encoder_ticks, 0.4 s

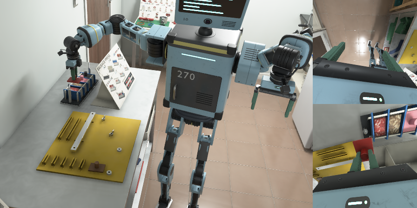R joints 88 122 -93 97 -86 79 54, 109 -709 213, -1 0 -100, -98 -18 1, 21. L joints -27 144 38 74 134 -93 18, 478 355 507, 0 0 -100, 0 -100 0, 110. Torso joints 518. Base. Camera 1564 244 1130, -81 -24 -54, -33 94 7
3044,3437,987,3148,1064,2942,2658,21,1744,3691,2479,2886,3567,993,2258,110,518,0,0,2048

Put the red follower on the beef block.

3077,3449,893,3008,1077,2888,2528,0,1746,3692,2479,2886,3567,992,2258,110,517,0,0,2048
